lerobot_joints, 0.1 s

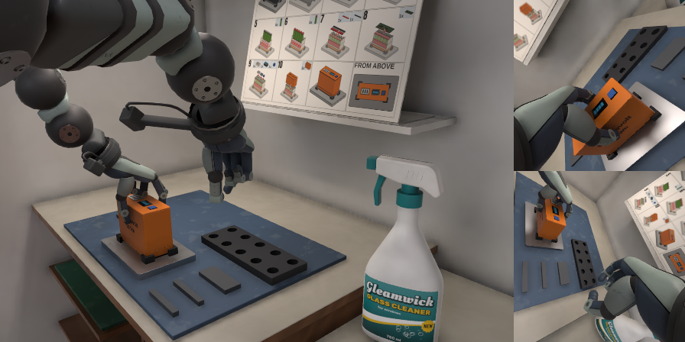R joints 146 53 50 115 47 -18 -62, 474 -195 179, 0 0 -100, 76 65 0, 11, tips 15 23 90, 15 57 92, 5 36 62, -8 34 55. L joints 136 9 56 125 60 11 23, 449 54 86, 3 -1 -100, -100 -5 -3, 47, tips 13 -9 104, 20 -68 105, 6 -68 105, -8 -36 46. Torso joints 711. Base. Camera 192 -672 378, 55 79 -28, 81 -58 -2
{"right_j1.pos": 145.8, "right_j2.pos": 53.2, "right_j3.pos": 50.3, "right_j4.pos": 114.7, "right_j5.pos": 46.8, "right_j6.pos": -18.2, "right_j7.pos": -62.0, "right_grip.pos": 14, "right_thumb_x.pos": 14.6, "right_thumb_y.pos": 22.6, "right_thumb_z.pos": 90.4, "right_index_x.pos": 14.6, "right_index_y.pos": 56.7, "right_index_z.pos": 91.7, "right_middle_x.pos": 5.3, "right_middle_y.pos": 36.4, "right_middle_z.pos": 62.1, "right_ring_x.pos": -8.1, "right_ring_y.pos": 33.9, "right_ring_z.pos": 55.4, "left_j1.pos": 135.8, "left_j2.pos": 9.2, "left_j3.pos": 56.1, "left_j4.pos": 124.9, "left_j5.pos": 59.9, "left_j6.pos": 11.4, "left_j7.pos": 23.0, "left_grip.pos": 58, "left_thumb_x.pos": 12.9, "left_thumb_y.pos": -8.6, "left_thumb_z.pos": 104.2, "left_index_x.pos": 19.9, "left_index_y.pos": -67.6, "left_index_z.pos": 105.4, "left_middle_x.pos": 5.5, "left_middle_y.pos": -67.8, "left_middle_z.pos": 104.7, "left_ring_x.pos": -8.1, "left_ring_y.pos": -35.8, "left_ring_z.pos": 46.1, "t1.pos": 710.9, "forward.pos": 0.0, "left.pos": 0.0, "turn_left.pos": 0.0}

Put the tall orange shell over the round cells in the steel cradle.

{"right_j1.pos": 145.7, "right_j2.pos": 52.8, "right_j3.pos": 50.4, "right_j4.pos": 114.1, "right_j5.pos": 46.8, "right_j6.pos": -18.6, "right_j7.pos": -62.1, "right_grip.pos": 14, "right_thumb_x.pos": 14.6, "right_thumb_y.pos": 22.8, "right_thumb_z.pos": 90.3, "right_index_x.pos": 14.6, "right_index_y.pos": 56.7, "right_index_z.pos": 91.7, "right_middle_x.pos": 5.3, "right_middle_y.pos": 36.5, "right_middle_z.pos": 61.7, "right_ring_x.pos": -8.1, "right_ring_y.pos": 33.9, "right_ring_z.pos": 55.5, "left_j1.pos": 133.9, "left_j2.pos": 8.9, "left_j3.pos": 55.0, "left_j4.pos": 124.7, "left_j5.pos": 59.0, "left_j6.pos": 12.7, "left_j7.pos": 22.9, "left_grip.pos": 39, "left_thumb_x.pos": 14.7, "left_thumb_y.pos": -32.8, "left_thumb_z.pos": 100.2, "left_index_x.pos": 18.9, "left_index_y.pos": -56.4, "left_index_z.pos": 104.1, "left_middle_x.pos": 5.3, "left_middle_y.pos": -58.6, "left_middle_z.pos": 102.9, "left_ring_x.pos": -8.2, "left_ring_y.pos": -35.9, "left_ring_z.pos": 46.3, "t1.pos": 709.2, "forward.pos": 0.0, "left.pos": 0.1, "turn_left.pos": 0.0}
